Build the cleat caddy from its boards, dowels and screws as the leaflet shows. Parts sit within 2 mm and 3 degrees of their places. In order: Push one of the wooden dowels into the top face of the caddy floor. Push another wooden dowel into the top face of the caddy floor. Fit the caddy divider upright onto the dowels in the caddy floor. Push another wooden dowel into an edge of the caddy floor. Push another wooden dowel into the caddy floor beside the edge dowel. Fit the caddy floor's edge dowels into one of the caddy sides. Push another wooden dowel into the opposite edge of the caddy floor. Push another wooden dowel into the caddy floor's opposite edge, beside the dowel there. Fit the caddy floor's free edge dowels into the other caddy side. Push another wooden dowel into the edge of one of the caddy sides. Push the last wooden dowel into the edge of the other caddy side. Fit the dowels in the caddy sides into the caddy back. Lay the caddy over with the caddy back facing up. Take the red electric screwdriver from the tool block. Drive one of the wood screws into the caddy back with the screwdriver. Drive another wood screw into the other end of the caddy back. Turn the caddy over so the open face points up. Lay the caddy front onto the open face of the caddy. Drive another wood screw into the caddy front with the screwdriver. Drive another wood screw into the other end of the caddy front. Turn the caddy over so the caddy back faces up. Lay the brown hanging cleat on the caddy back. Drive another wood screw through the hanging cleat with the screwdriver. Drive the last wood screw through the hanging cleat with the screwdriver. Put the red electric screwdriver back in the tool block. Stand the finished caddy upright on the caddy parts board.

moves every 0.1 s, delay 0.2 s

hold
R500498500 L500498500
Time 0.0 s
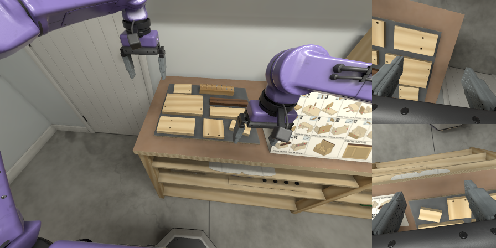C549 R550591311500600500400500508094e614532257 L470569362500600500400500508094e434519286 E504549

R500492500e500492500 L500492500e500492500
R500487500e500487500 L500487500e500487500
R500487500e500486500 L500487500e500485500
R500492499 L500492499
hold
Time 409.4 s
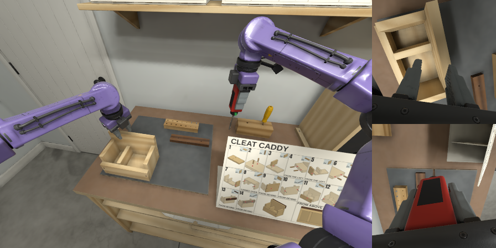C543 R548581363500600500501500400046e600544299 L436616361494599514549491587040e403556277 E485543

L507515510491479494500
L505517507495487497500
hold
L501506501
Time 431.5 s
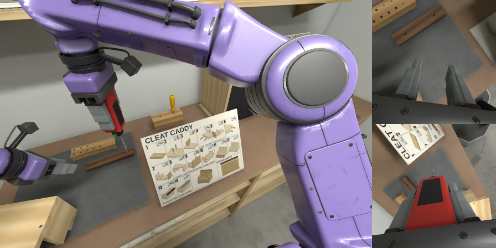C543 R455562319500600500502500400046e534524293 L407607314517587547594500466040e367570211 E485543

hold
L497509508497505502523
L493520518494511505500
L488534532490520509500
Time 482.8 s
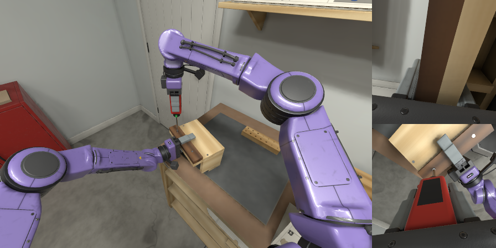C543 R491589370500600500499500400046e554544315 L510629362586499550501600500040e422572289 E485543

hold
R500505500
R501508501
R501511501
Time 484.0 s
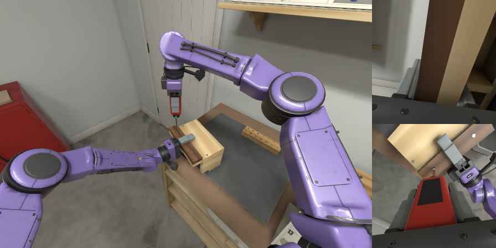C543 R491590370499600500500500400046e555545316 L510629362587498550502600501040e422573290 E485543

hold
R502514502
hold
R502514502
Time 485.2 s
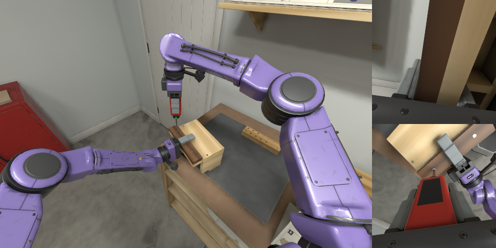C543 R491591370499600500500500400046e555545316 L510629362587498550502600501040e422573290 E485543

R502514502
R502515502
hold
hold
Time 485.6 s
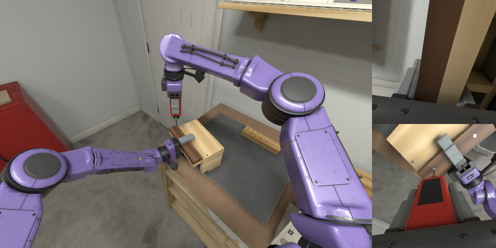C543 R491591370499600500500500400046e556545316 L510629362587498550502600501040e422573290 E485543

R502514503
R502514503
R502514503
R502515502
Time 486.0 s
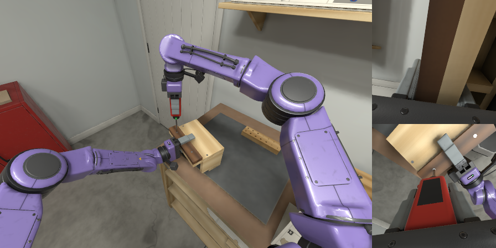C543 R491592370499600500500500400046e555545316 L510629362587498550502600501040e422573290 E485543

hold
hold
hold
L503499502
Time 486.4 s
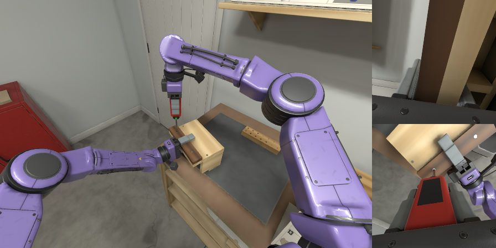C543 R491592370499600500502500400046e556545316 L510629362587497550503600501040e422573290 E485543

hold
R503514503
R503503503
R504489503
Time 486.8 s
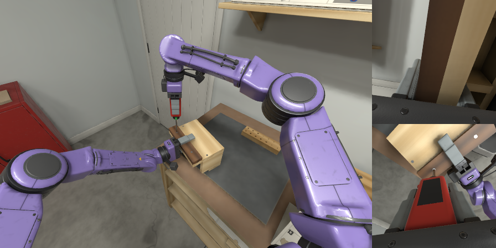C543 R491592370499600500502500400046e556545316 L510629362587497550503600501040e422573290 E485543

R515474499498507497500
R529460492496511496500
R549460484493519493500
R564469478490525491500e534478486
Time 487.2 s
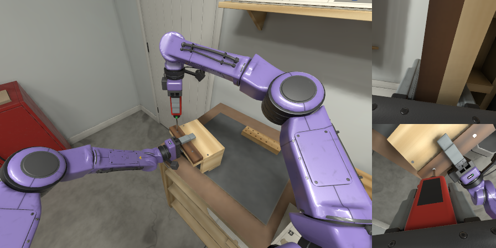C543 R493588369501600499497499400046e556542313 L511629361587500550500600500040e422571288 E485543

R576484476488530489500e544482485 L499499500
R582494474487532488500
R583500473487532488500
R583504472487531489500
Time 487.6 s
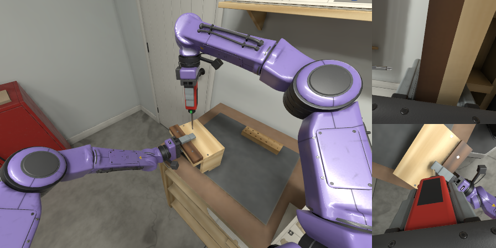C543 R513579363508599488471491405046e568536309 L511629362587500550500600500040e422571289 E485543

R582507472487530489500e547493478
R582509473487530489500e545496477 L500500500
R581510473487530489500e541498477
R580511473487531488500
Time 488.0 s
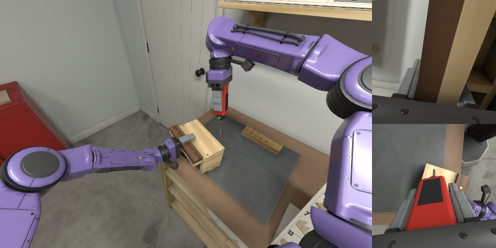C543 R539581355512595471439484422046e583533302 L510629362587500550500600500040e422571289 E485543

R580512473487532488500
R579512473486534488500
R575513479487535489500e521501483
R570515487488536490500
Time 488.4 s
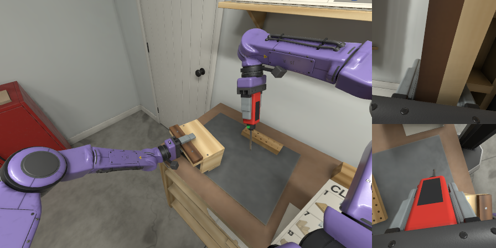C543 R564585346511588455415484449046e594532294 L511629362587500550500600500040e422571289 E485543

R561516496490540490500
R553515502490546490500
R548513504491550488500e499506508
R547511505492553486500e501508508
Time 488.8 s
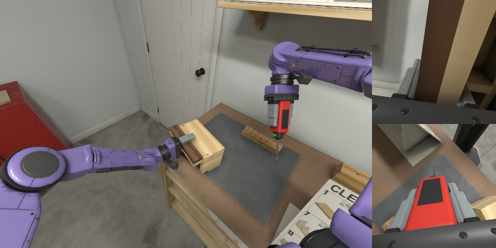C543 R586590342497581441401490490046e597533292 L510629362587500550500600500040e422571289 E485543

R551511503493553484500
R555511502494554482500
R561511500494553480500
R566511499495553478500
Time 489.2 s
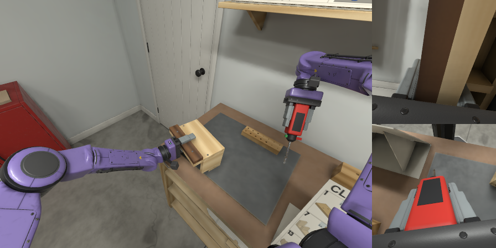C543 R601594343474577442412505547046e598536294 L510629362587500550500600500040e422571289 E485543

R571511496496552477500e517514495
R575511494498552475500
R578511491500551474500
R579511489501550473500
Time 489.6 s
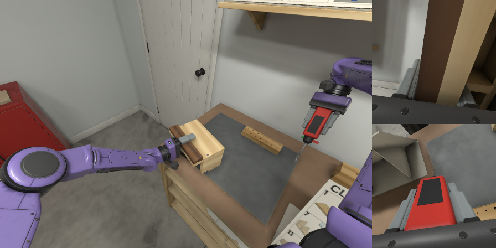C543 R622598343463582457456525586046e603540294 L510629362587500550500600500040e422571289 E485543

R579510487503548472500
R580510485505547472500
R580509482507545471500
R580510479508542472500
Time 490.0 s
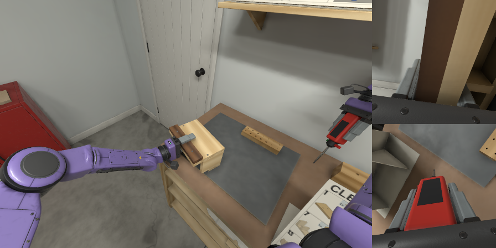C543 R647602339469592477516529594046e608542290 L510629362587500550500600500040e422571289 E485543

R574511477509536475500
R567513476508528479500e505500493
R552514479506519486500e506505496
R537515483504510491500e508509498
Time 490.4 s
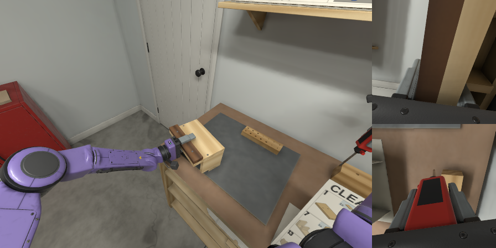C543 R671606333491599495562510578046e610541286 L510629362587500550500600500040e422571289 E485543

R521512489
hold
R503502498
L499500500
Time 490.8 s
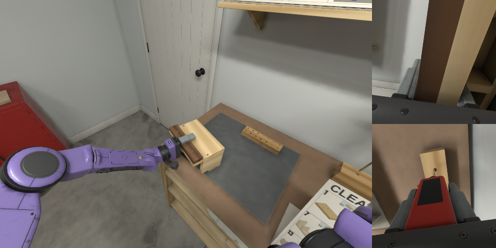C543 R683610328500600500572500570046e612543285 L510629362587500550500600500040e421571289 E485543

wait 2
R499499500
hold
R498500500
R498501500500499501500
R498504500
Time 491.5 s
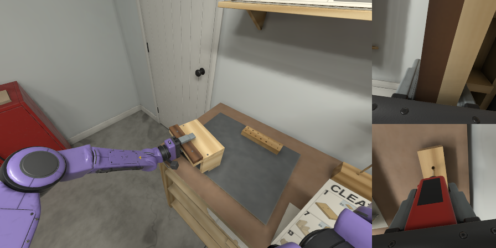C543 R684611328501600500571500570046e612543285 L510629362587500550500600500040e421571289 E485543

R499507500
R499510499
R499509499
hold
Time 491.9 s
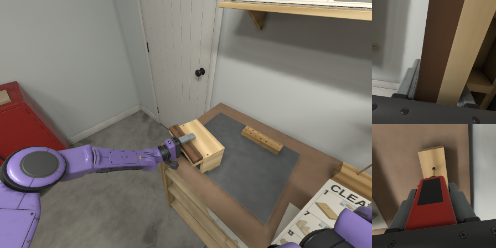C543 R683613328500600500571501571046e612544285 L510629362587500550500600500040e421571289 E485543

hold
hold
hold
hold
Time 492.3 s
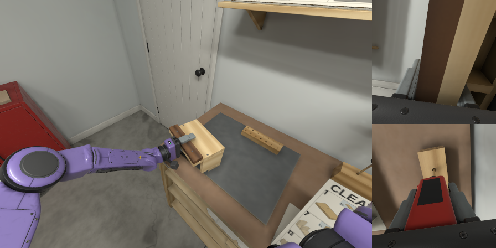C543 R683615328500600500571501571046e613545285 L510629362587500550500600500040e421571289 E485543

hold
hold
R499498501
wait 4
R499506499
R499513499
R499522499
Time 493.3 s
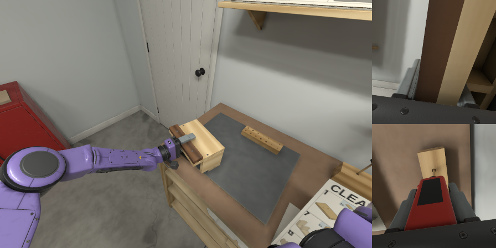C543 R683615328500600500571500571046e613545285 L510629362587500550500600500040e421571289 E485543

R499526500
R499526500
R499524500
R499519500
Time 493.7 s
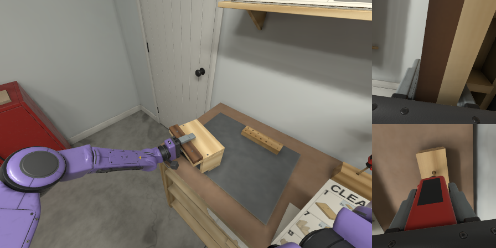C543 R683623328500600499571501571046e613547286 L510629362587500550500600500040e421571289 E485543

R499514500
R499508500
hold
hold
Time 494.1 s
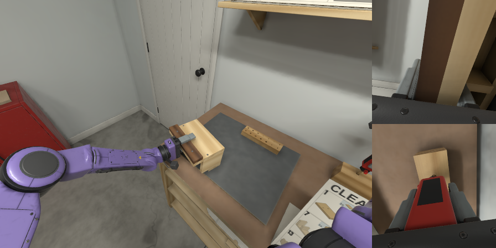C543 R683629328500600499571501571046e614549287 L510629362587500550500600500040e421571289 E485543

hold
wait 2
R499499500500500500518
hold
hold
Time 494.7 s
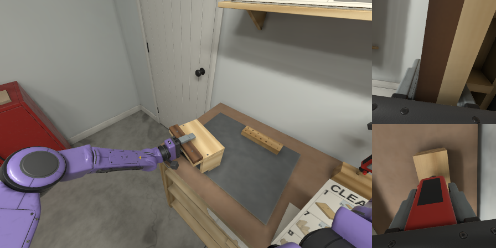C543 R683629328500600499571500571046e614550287 L510629362587500550500600500040e421571289 E485543

hold
hold
hold
hold
R499491500
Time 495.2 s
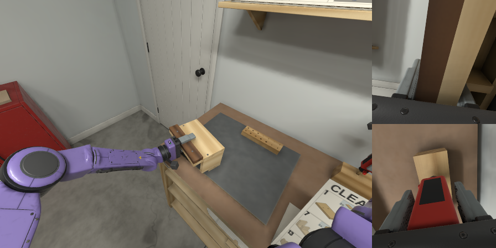C543 R683629328500600499571500571064e614550287 L510629362587500550500600500040e422571289 E485543

R499480500
R500464500
R500452500
R500446500
R500447500
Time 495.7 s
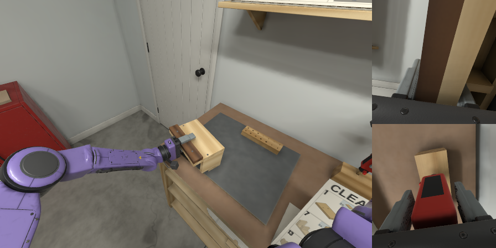C543 R683622328500600500571500571064e613546286 L510629362587500550500600500040e422571289 E485543

R499455499
R500463500
R499475500
hold
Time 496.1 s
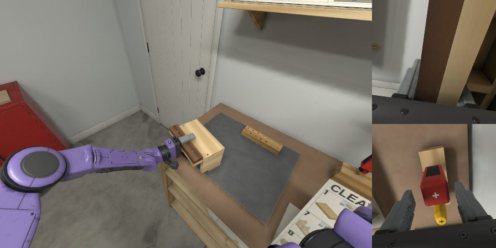C543 R683606328500600500571500571064e612542285 L510629362587500550500600500040e422571289 E485543

hold
hold
hold
hold
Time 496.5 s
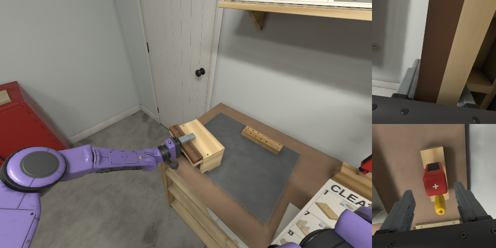C543 R683602328500600500571500571064e612542284 L510629362587500550500600500040e422571289 E485543

hold
hold
R500500500
hold
hold
R500500500
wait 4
R498500500 L500498500
R489499502500495502500 L500490500
R477501505500489505500e489487504 L498479500
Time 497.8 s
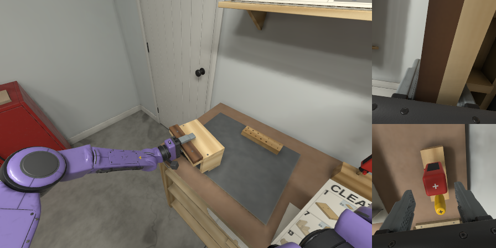C543 R683602328500600499571501571064e612542284 L510629362587500550500600500040e422571289 E485543

R465508510500478510500e491491505 L491465504
R457517514500467514500 L481453507
R451523516502459517500 L469448510503499497500e481471488
R446525518503455519500 L461448511503496496500e473474484
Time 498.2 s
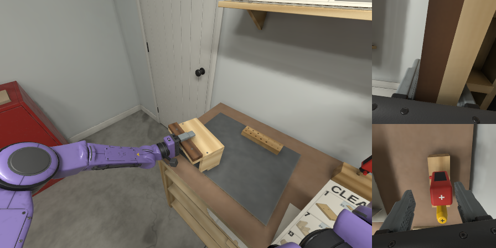C543 R675604330492600498556506583064e609540285 L508622362587503550498600497040e420564287 E485543

R442523518505453520500 L456449512506489492500e467484483
R438519518506452520500 L455451512510482487500
R438515516508451520500 L454453509512476484500
R438511514509451520500 L453456506511474484500
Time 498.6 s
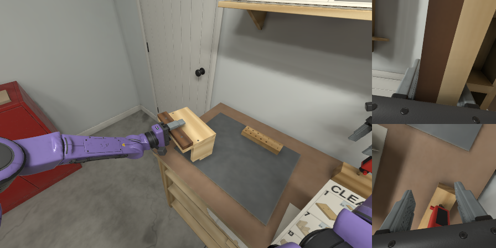C543 R657612337473596493507509599064e610541286 L495608366581497558502600502040e411557281 E485543

R439509512511451521500 L454460503510473486500
R439506511512451521500 L456464501509472488500
R439503509513451521500 L457467499508471489500
R438499508514451520500 L457470497507470490500
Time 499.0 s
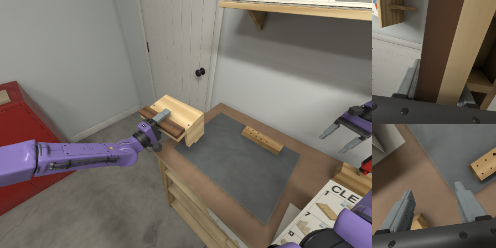C543 R638616342459590484454494588064e610543287 L481596369557481580513598514040e401557276 E485543

R439495505516452520500 L457472496505470491500
R439492503517452521500 L458474494504469492500
R440490501517452521500e504502496 L458477491502469493500
R441488500518452521500 L459478489500470494500
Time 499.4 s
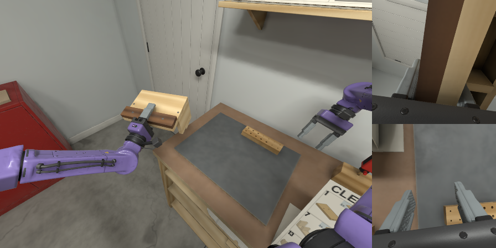C543 R618615345451583474419469550064e610543287 L467589368524475594514596522040e398556273 E485543

R443486498518453521500 L460480487498470495500
R445483496519453521500 L460482485496471495500
R447482494519453521500 L460483483495471495500
R448480493520453521500 L460485481493472495500
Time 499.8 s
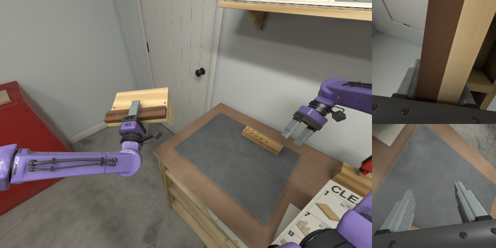C543 R600612345450578463417445496064e611543286 L453584365488480597511597521040e398552272 E485543

R450479492520453521500e506508499 L462485479490473495500
R455479491520455520500e507510499 L466488479489475495500
R469485493514468515500e506510499 L477489484493483496500
R483491495508482509500 L489492491498491498500
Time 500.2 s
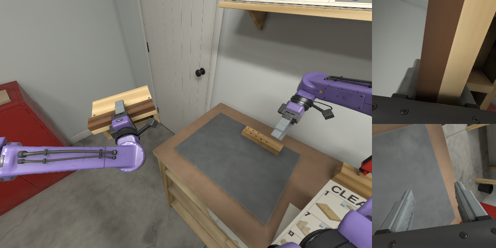C543 R583606343454576455446435446064e612545286 L440582359457497590511599509040e400546270 E485543

R494496497503493504500 L497493497
hold
L501494499
hold
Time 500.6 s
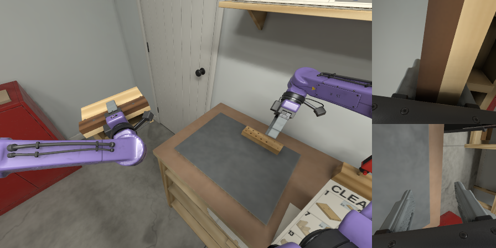C543 R579603343456576453461436433064e613546286 L437581357450502586513599506040e400545269 E485543

hold
hold
R502499497
R502499497
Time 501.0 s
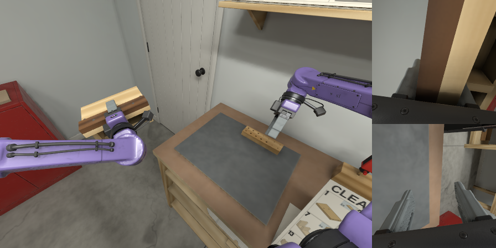C543 R579603343456576453461436433064e613546286 L437580357450501586513599506040e400544269 E485543

hold
hold
hold
hold
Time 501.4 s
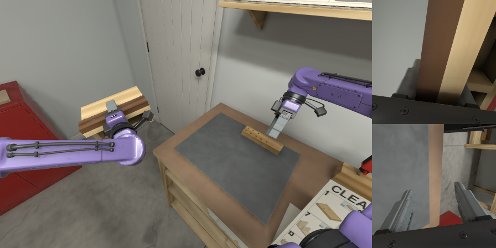C543 R579603342456576453461436434064e613546286 L437580357450501587513599506040e400544269 E485543

R488492495507486506500 L490496491496493499500
R476485491513471512500 L480495483489486496500
R466479488518459517500 L473495475482481493500
R464477486520454519500 L471495471480482491500
R466476485521452519500 L473496469478484490500
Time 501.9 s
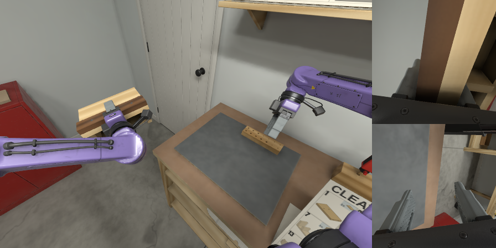C543 R575601341458577451478440423064e613546285 L433580354442511581515599498040e399542267 E485543

R469477485521452519500 L476498469476486489500
R473477485521452518500 L479498468475489488500e485497483
R476478485520452517500 L482499467475491487500e483500482
R478477485520452516500 L484499467475494485500
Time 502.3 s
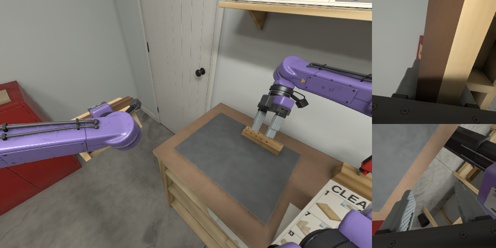C543 R564594337469581450532460414064e613546286 L425580346432539562529592475040e396540262 E485543

R480478484520452516500 L487500467475497483500
R483478484520452515500 L489500467475500482500
R486479484520452513500e504506499 L492500466475503481500
R489480485520452512500 L495499465475505480500
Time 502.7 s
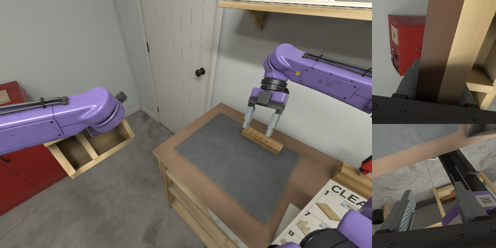C543 R557587333479587455578487439064e613546286 L419581336438566542546574452040e390541256 E485543

R491481485520452510500 L497499465476508479500
R492481486520452509500 L498499463477510478500
R492482486520452507500 L500499461479512477500
R494483486519452505500 L502498461481514476500
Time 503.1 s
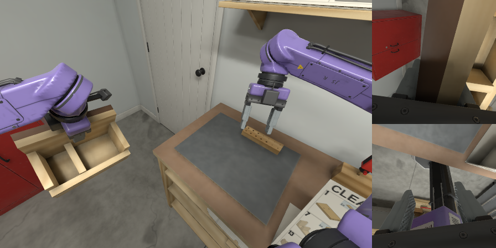C543 R553580329489594467599507487064e614548286 L417582325457587524556546431040e383544250 E485543

R497484486519454503500 L504498463483515477500
R500486488517458501500 L505498464485515479500
R501489490516463500500 L506498466487513482500
R497493492513471500500 L505498468490510486500
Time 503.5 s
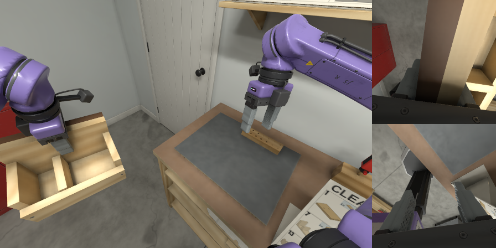C543 R551575325497599485591509540064e616549284 L417583314483598510551517416040e378548242 E485543

R492496493510478500500 L504499472493506490500
R491498495506487500500 L503499480495503494500
L503498488
L502497494
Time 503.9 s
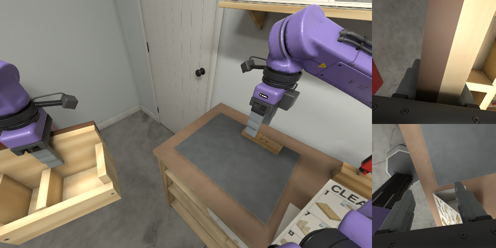C543 R549573322500600498574501568064e617550284 L418583305497600502543503410040e374552236 E485543

R501500500500499500500
hold
hold
hold
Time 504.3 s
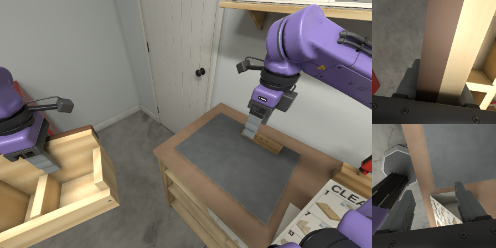C543 R548573322500600500571500570064e616550284 L418584303499600501542502409040e374552235 E485543

hold
B500500498
R501500499 B500500495
B500500492
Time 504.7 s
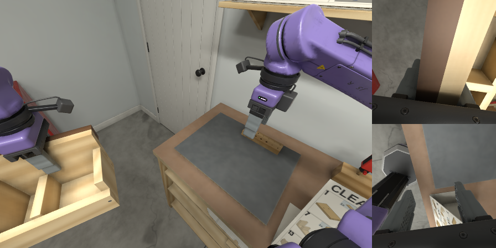C543 R548573322500600500571500571064e617550284 L418584303499600501543501410040e374552236 E485543

B500500490
B500500489
B500500487
B500500486
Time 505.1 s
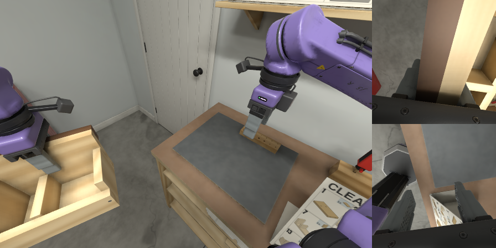C543 R548573322500600500571500570064e617550284 L418584303499600501543501410040e374552236 E485543

B500500484
B500500483
B500500482
B500500482
